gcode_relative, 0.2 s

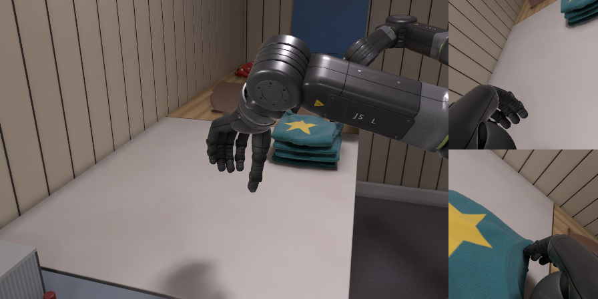R 459 -289 91, 7 -1 -100, 97 -25 8, 96, tips 15 -11 123, 21 105 125, 4 105 125, -13 106 122, -28 103 102. L 630 324 183, 8 -3 -100, -43 90 -6, 52, tips 15 -14 124, 21 -80 125, 4 -80 125, -13 -80 122, -28 -83 109. Base. Camera 597 944 479, 10 -92 -38, -99 -10 -1

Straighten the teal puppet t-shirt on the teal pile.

T1 G91 G1 X-2.8 Y-1.0 Z5.3
T2 G91 G1 X0.0 Y0.0 Z0.0 A0.0 B0.0 C0.0 S52.1
